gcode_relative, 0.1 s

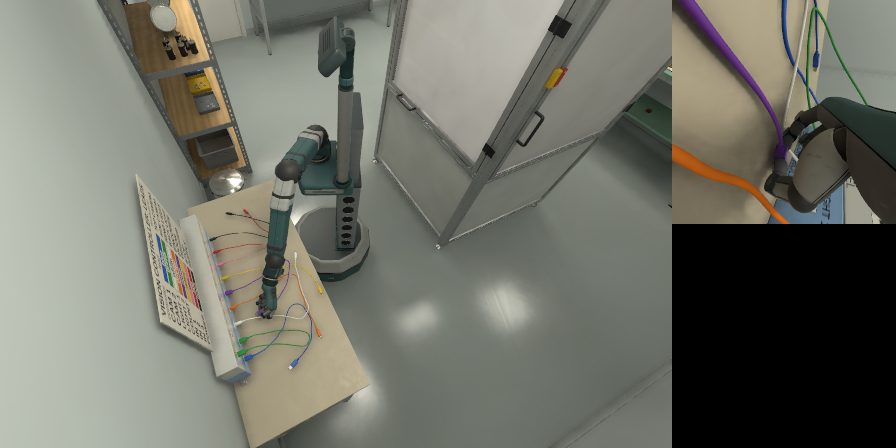R 296 720 8, 66 36 -66, -48 88 0, 3, tips 18 33 106, 21 59 109, 7 43 64. Base. Camera -6 1105 1283, -2 -54 -84, -100 2 1

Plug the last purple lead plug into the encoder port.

G91 G1 X0.5 Y1.3 Z8.4 A0.0 B0.0 C0.0 S0.0
